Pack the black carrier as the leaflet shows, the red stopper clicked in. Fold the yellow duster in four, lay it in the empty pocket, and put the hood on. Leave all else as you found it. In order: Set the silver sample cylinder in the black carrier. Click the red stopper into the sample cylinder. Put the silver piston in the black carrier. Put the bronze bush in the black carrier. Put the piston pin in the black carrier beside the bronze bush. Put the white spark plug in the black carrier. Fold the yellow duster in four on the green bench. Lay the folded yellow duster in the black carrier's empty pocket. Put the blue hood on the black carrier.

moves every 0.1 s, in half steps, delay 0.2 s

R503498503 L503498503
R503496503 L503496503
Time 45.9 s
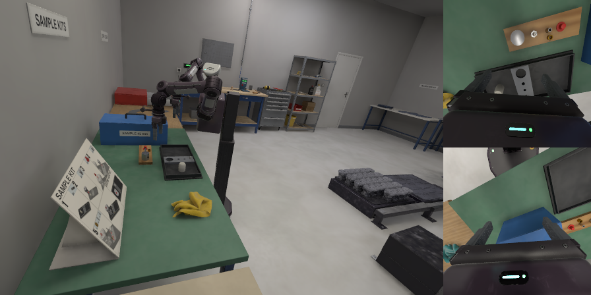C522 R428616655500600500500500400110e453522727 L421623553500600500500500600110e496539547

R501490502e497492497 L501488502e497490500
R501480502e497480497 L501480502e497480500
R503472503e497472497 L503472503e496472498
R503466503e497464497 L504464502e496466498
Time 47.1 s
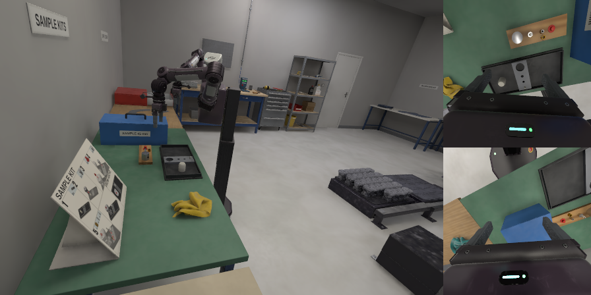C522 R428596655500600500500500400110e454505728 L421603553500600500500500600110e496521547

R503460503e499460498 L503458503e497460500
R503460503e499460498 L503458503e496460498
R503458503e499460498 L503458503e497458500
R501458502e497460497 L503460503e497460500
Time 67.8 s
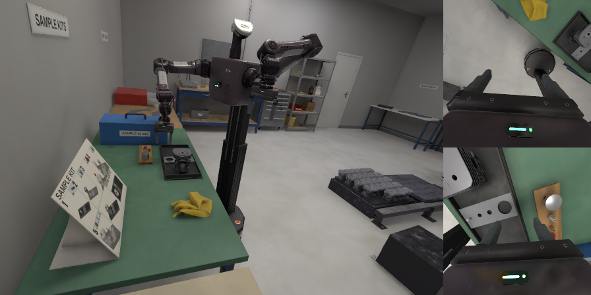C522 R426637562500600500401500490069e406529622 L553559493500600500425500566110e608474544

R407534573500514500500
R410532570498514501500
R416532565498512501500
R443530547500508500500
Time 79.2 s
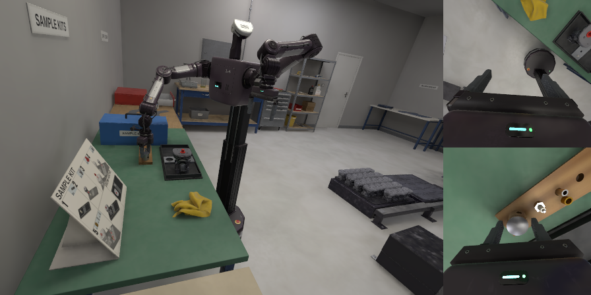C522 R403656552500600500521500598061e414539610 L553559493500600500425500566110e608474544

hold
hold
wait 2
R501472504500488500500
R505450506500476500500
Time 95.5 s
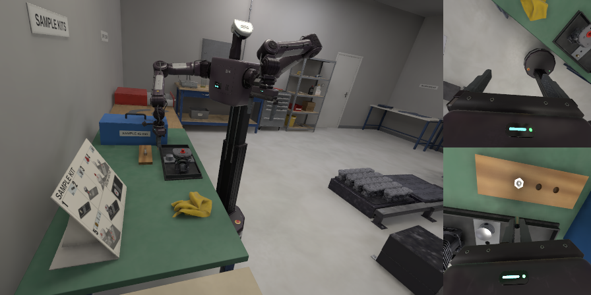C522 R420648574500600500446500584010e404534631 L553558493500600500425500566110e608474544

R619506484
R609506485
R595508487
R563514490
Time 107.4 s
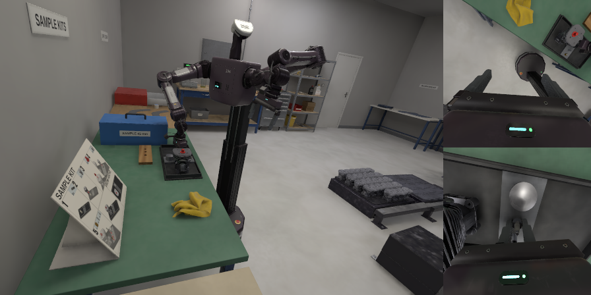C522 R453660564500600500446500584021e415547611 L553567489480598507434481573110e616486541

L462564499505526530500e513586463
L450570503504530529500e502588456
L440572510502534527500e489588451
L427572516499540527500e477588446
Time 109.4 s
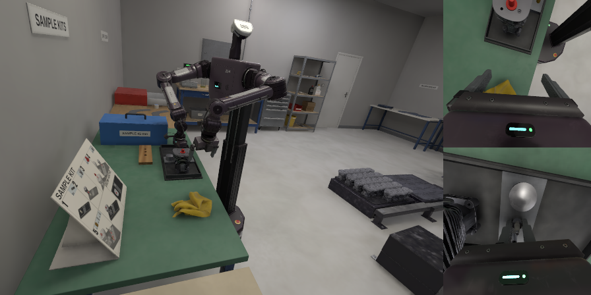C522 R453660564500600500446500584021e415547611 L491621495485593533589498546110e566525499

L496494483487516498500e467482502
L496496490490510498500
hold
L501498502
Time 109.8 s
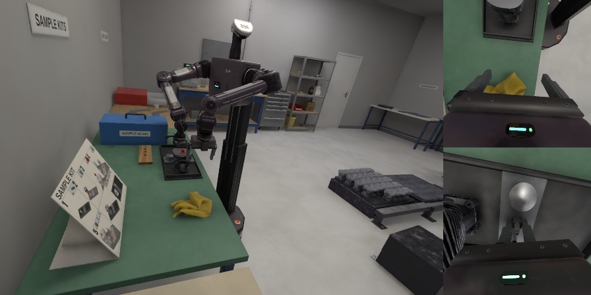C522 R453660564500600500446500584021e415547611 L490620490492597524595500532110e559520499

L503498503500500500500
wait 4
L500496506
hold
L500496506
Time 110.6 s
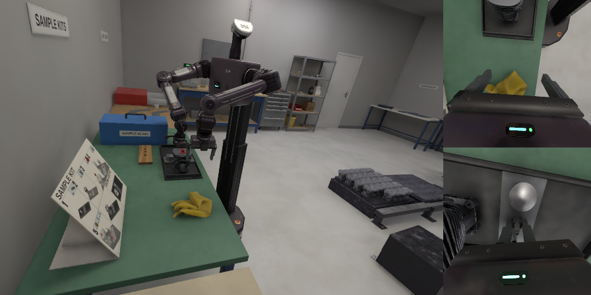C522 R453660564500600500446500584021e415547611 L490620489492597523595500531110e558519499

hold
hold
R500500503500500500510
R500500503500500500505
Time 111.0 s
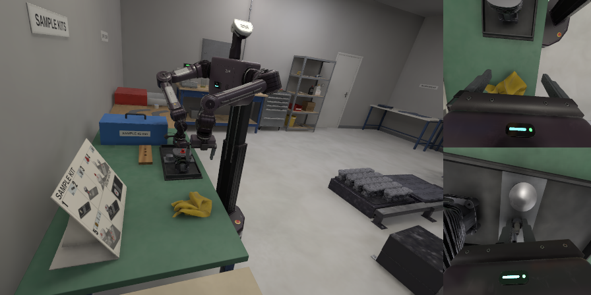C522 R453660564500600500446500584021e415547611 L490620490492597523595500531110e558519499

hold
hold
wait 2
R501494502 L500500506500500500460
R501472502 L492502512500500500460
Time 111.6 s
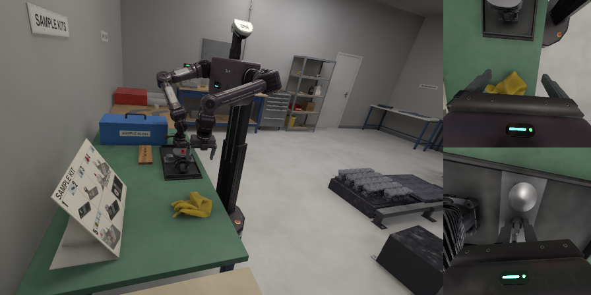C522 R453660564500600500446500584026e415547611 L490620490492597523595500531110e558519499

R500448503500502500500 L484504519500500500460
R501438504502522496500 L479504521
R501438504502544493500 L477504522500500500460
R501442504503558492500 L472506529500500500460
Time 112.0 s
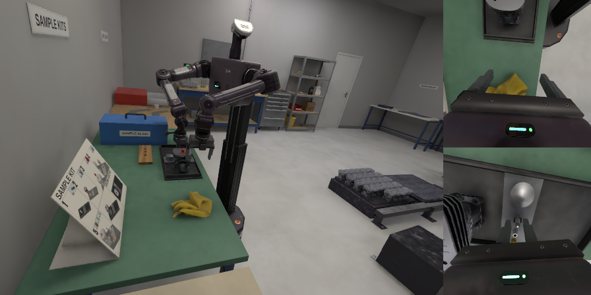C522 R453653564500600500448500585026e414544612 L487621492492597523595500531095e557520499

R501444502504566489500e484486524 L469510535500500500463
R502448496502570487500e484488527 L463510537
R502452490500570487510 L460510537
R501462483500568487500 L460512540
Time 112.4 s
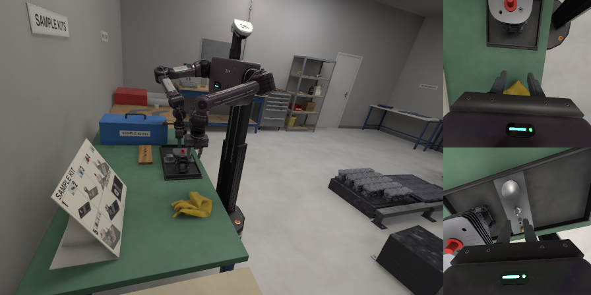C522 R453640563508600500492501600026e410541618 L481623498493597524595500531038e552521499

R496470474498568489500 L460512540
R494478463495568488500 L462510538
R492484454494570490500 L463510537
R491490447492570491500 L466510534e458504513
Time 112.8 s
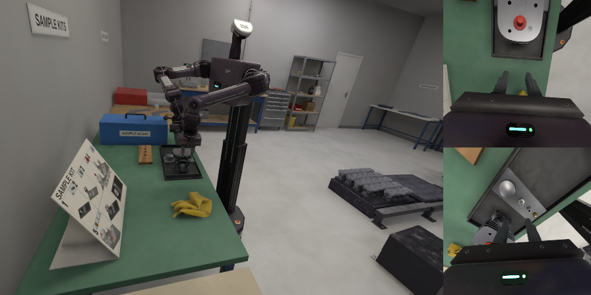C522 R453632558516598492543500590036e407541624 L471626506493597524595500531036e544524501

R489494441491568492500 L469510532e461506513
R487496442489568494500 L474508525
R487496442489568494500e509516487 L481506521
R488496450489562496500e510512484 L484504519
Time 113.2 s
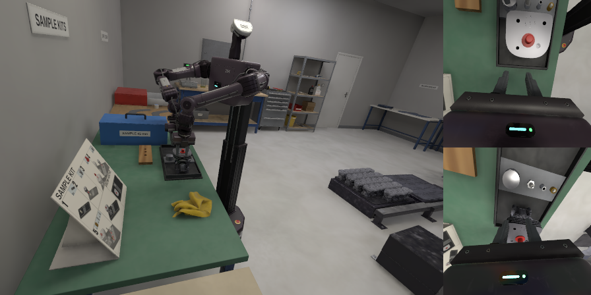C522 R450630546514596478583500555036e408545626 L464628513493597524595500531036e537526503

R490496458490550498500 L486504517
R496496477494528500500 L492502509
R498498494497510500500
L503498503
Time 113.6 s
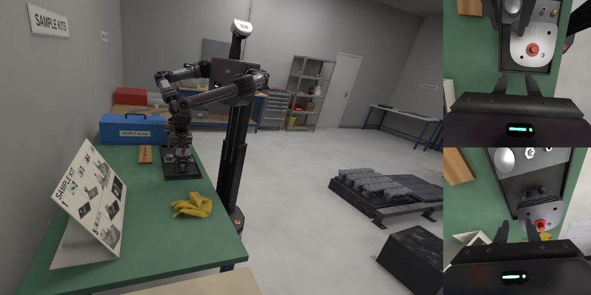C522 R448630535506594467599500516036e410548623 L460630516493597524595500531036e533528504

R503498503
hold
L501498502 B502505499
B506512497
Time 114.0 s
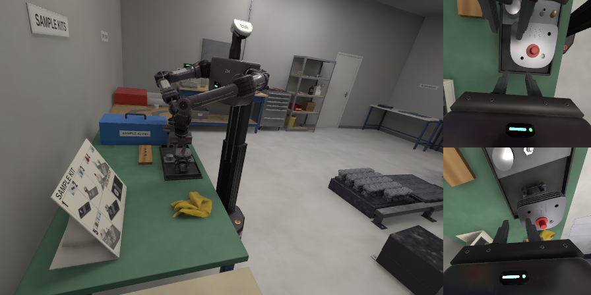C522 R447630535505594466599500514036e410548623 L460630517492597523595500531036e532528504

B510521494
L505502493500500500500 B514530492
R505500493501500502500 B518538491
B521544489
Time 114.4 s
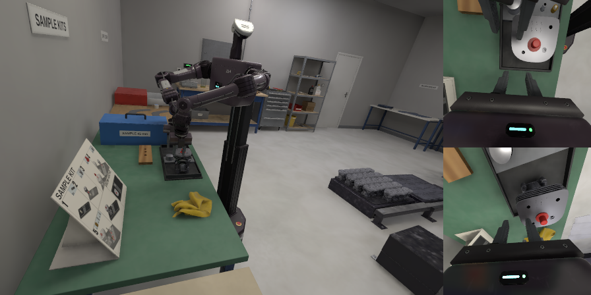C522 R448629530505594466599500513036e412548619 L461630512493597523596500530036e533528500

L504498499 B524550488
B526554486
B527557485
B528559485
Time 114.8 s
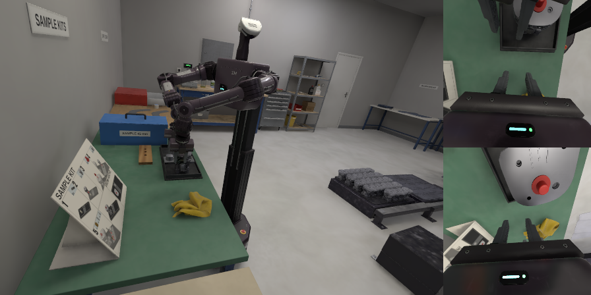C522 R454630511503594466600500509036e420548603 L466630492494597523596500526036e537528480

B529559485
B529559485
B528557485
B526554486
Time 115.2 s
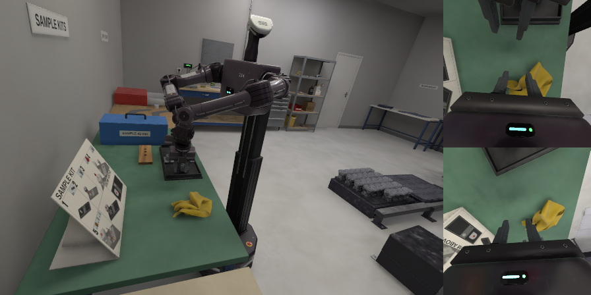C522 R460630488501594466600500505036e430548582 L471630468495597524598500522036e541528453

B524549487
B521544489
B517537491
B514530492
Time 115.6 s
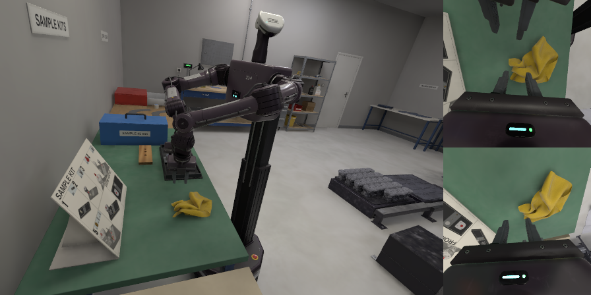C522 R464630466500594466600500501036e438548562 L474630447496597524598500518036e544528428

B510521494
B506513496
hold
hold
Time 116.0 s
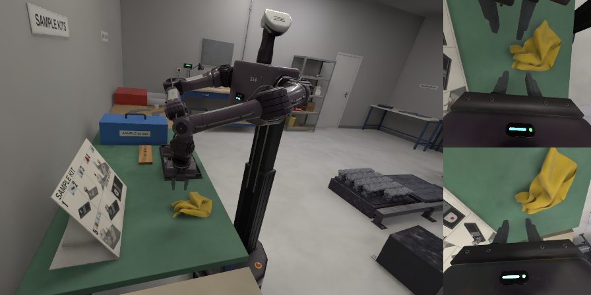C522 R466630456499594466600500498036e443548550 L475630436496597524599500515036e545528414

hold
hold
hold
R503504497 L503504497
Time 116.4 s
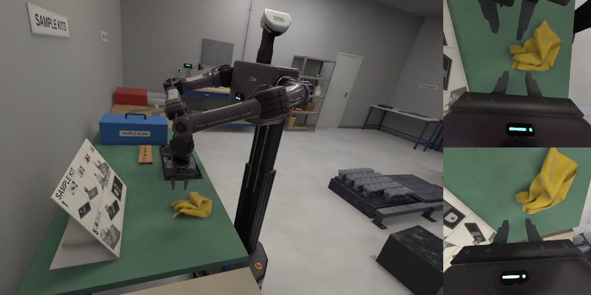C522 R466629457499594466600500498036e443548549 L475630437496597524599500515036e545528413

R503520497 L500520500
R505542496 L497542503
R505570493 L494570505
R505590490 L491590505
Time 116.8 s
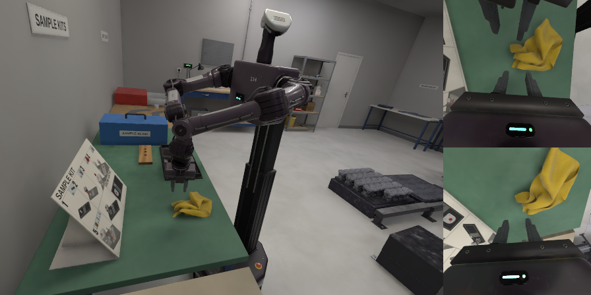C522 R466633455499594466600500498036e444549549 L475633436496597524599500515036e544529413

R505596490 L493596504
R505588490e526534472 L494588502
R503570495e522524476 L497570503
R503552497 L500552503
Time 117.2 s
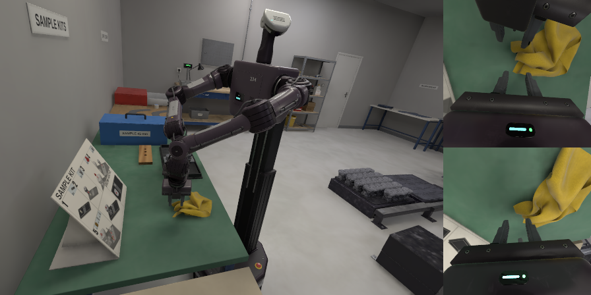C522 R467653453499594466600500498036e448558545 L473653436497597524599499515036e538540419

R503540500 L503540503
R503534503 L503532503498498501500
R501518502 L501518502
R501506502
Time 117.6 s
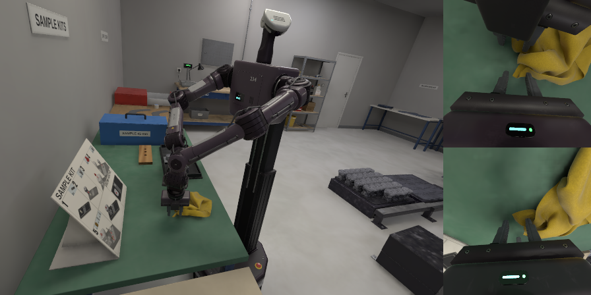C522 R467664452499594466600500498036e452563541 L472664437497597524599500515036e535549426

hold
R501502504500500500464 L503500500500500500464
hold
hold
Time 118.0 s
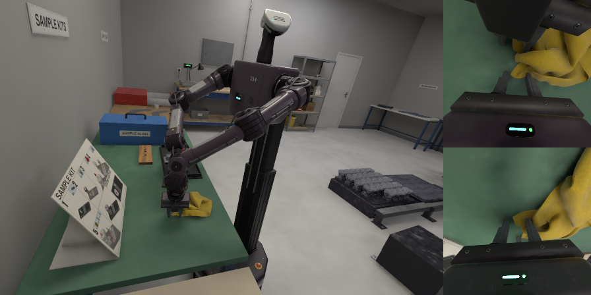C522 R467665452499594466600500498036e453564541 L472666437496597524599500516036e534551427

hold
hold
hold
hold
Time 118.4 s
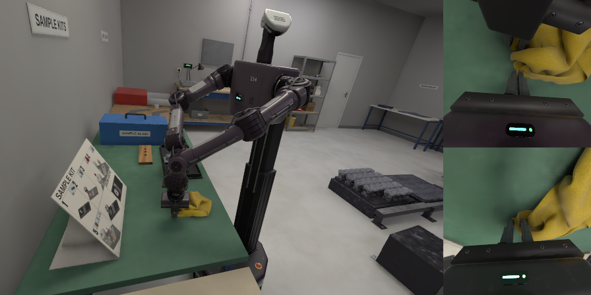C522 R467665452500594465600500498010e453564541 L472666437496597524599500516003e534551427

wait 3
R497480508504494502500 L507472496497496500500
R496452517508486501500 L515444493494490500500
R504422529511478501500 L529416496493484498500e539442445
R513404542514474501500e467442508 L551402506492480497500e554434440
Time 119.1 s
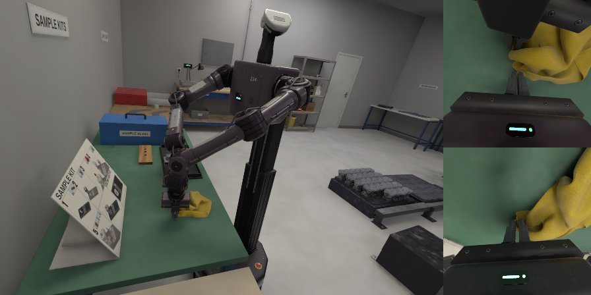C522 R467664453500594467600500500006e452563542 L473664436496597523599500517003e535549425

R526396554515470503500 L568396518492478497500e562438444
R538398565517468504500 L580400528492476497500
R542400570517468504500 L583402531490476495500
R540400571517468504500e483440502 L583402531489478494500
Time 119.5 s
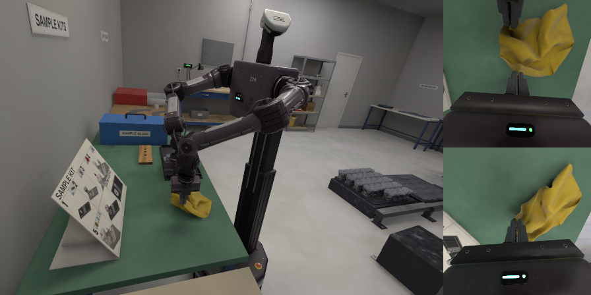C522 R469645461504597476598500519002e445551545 L482644437494599516595501531003e548536411

R539402569518468506500e482412489 L583404531491478492500
R539402569517468507500e489388478 L583406531491476492500
R539404567515468508500e497378481 L580406531491476492500e533438495
R537412564514472507500e507382483 L577412531493478492500e520412504
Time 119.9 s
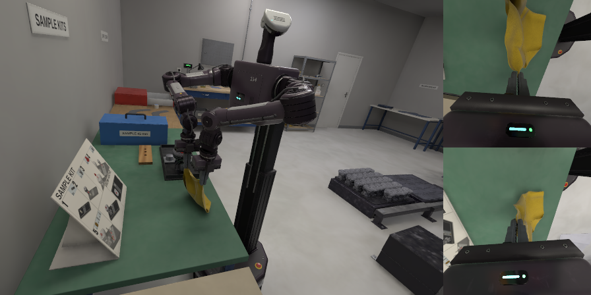C522 R478623476505599488591501542002e441537546 L500623444495600507588501547003e563525404

R526430552512478505500e512404490 L563432524495484494500e513418509
R516452537508484503500e512430492 L541452517495488494500e508440509
R510476521505492503500e509464495 L522476510e500472506
Le498492501
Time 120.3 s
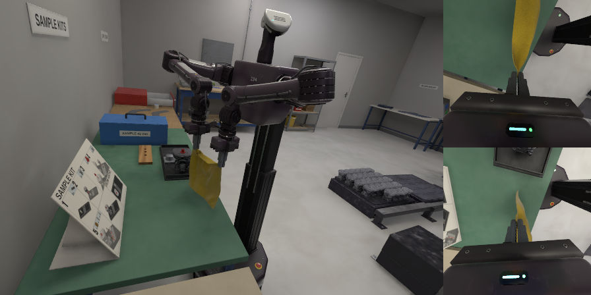C522 R485605488501600498580501560002e441512544 L516604449498600501580502560003e570509404

hold
hold
hold
hold
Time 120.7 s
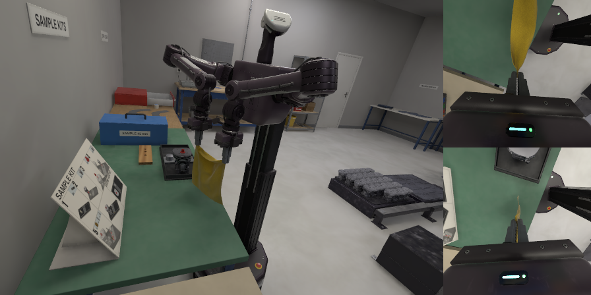C522 R486602490499600501578500563002e442508543 L519601450500600500578500563003e570506405

R504498505
R504498505 L501498504
hold
hold
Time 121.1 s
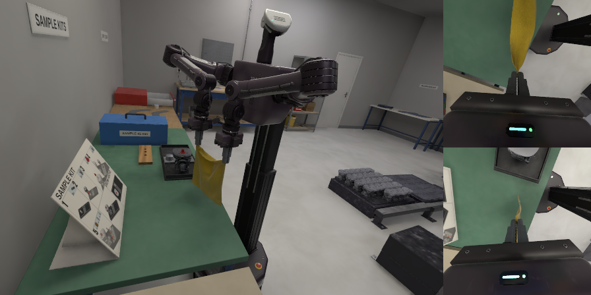C522 R486602491499600501578500563002e442508543 L519601450500600500578500563003e570506405

hold
hold
hold
hold
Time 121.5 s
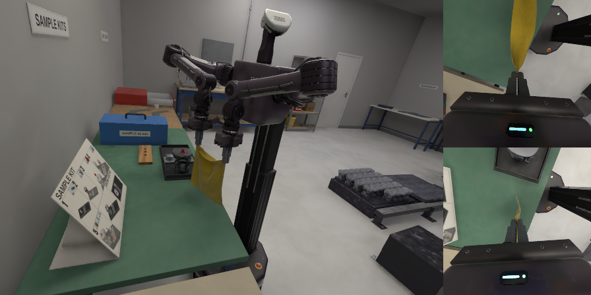C522 R486602491499600501578500563002e442508543 L519601450500600500578500563003e570506405

hold
R497518497e502498493 L496518498
R491540492e504498486 L489540494
R484548487e501510486 L485548489
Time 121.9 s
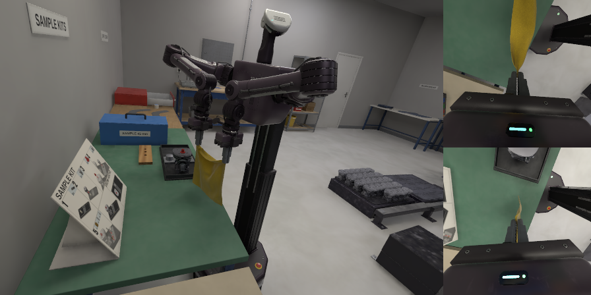C522 R486602491499600501578500563002e442508543 L519601451500600500578500563003e570506405

R480550486499500498500 L481550484
R477552483 L476552481
R470552478 L470552478
R464552473 L464552473e474524504
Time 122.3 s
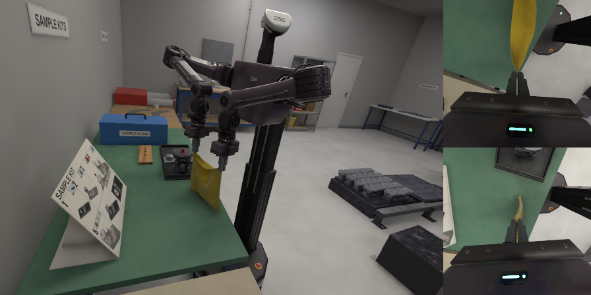C522 R483612488500600501578500563002e443510540 L515611448500600500578500563003e566511405

R460552469 L460552469e471522506
R456552467 L457552466e465526509
R454550466e509534477 L454550466e464528510
R454552466 L454550466e464530513
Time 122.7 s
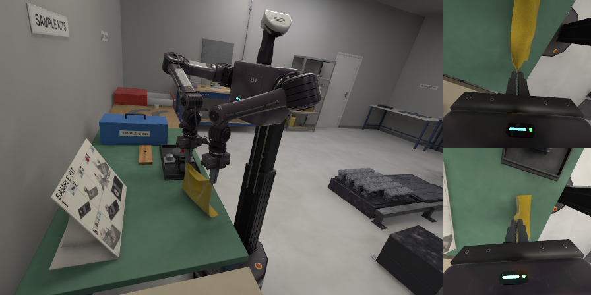C522 R475624481500600501578499563002e443518537 L507624441500600500578500563003e560517406

R457552466 L457550466e465534514
R456548464 L454548466
R457548466 L458548467
R462540472 L465542472
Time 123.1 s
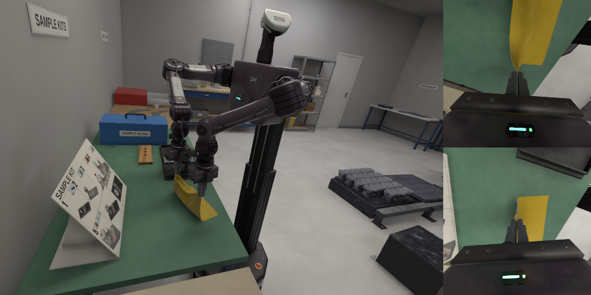C522 R465636473500600501578499563002e445525531 L497635433500600500578500562003e552523408

R473530481 L473532478
R487516491 L485516489
hold
hold
